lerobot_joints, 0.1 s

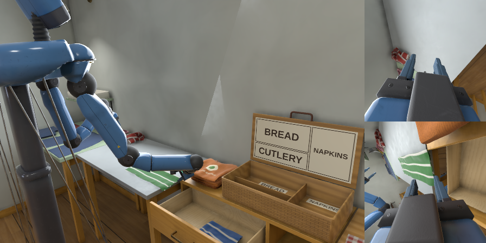R joints 33 17 65 49 -103 -27, 493 -287 883, 14 78 -61, 0 -62 -79, 44. L joints 18 6 119 -1 -101 -108, 508 357 1030, 39 15 -91, -92 3 -39, 49. Torso joints 771. Base. Camera -356 -1269 1547, 66 71 -27, 72 -69 -7
{"right_j1.pos": 32.7, "right_j2.pos": 17.4, "right_j3.pos": 64.7, "right_j4.pos": 48.6, "right_j5.pos": -102.6, "right_j6.pos": -26.7, "right_grip.pos": 47, "left_j1.pos": 17.7, "left_j2.pos": 6.3, "left_j3.pos": 119.3, "left_j4.pos": -1.2, "left_j5.pos": -100.7, "left_j6.pos": -108.1, "left_grip.pos": 52, "t1.pos": 770.7, "forward.pos": 0.0, "left.pos": 0.0, "turn_left.pos": 0.0}

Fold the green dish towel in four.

{"right_j1.pos": 32.7, "right_j2.pos": 17.1, "right_j3.pos": 66.2, "right_j4.pos": 48.7, "right_j5.pos": -103.4, "right_j6.pos": -25.8, "right_grip.pos": 47, "left_j1.pos": 17.7, "left_j2.pos": 6.8, "left_j3.pos": 119.8, "left_j4.pos": -1.3, "left_j5.pos": -101.7, "left_j6.pos": -108.1, "left_grip.pos": 52, "t1.pos": 745.8, "forward.pos": 0.0, "left.pos": 0.0, "turn_left.pos": 0.0}
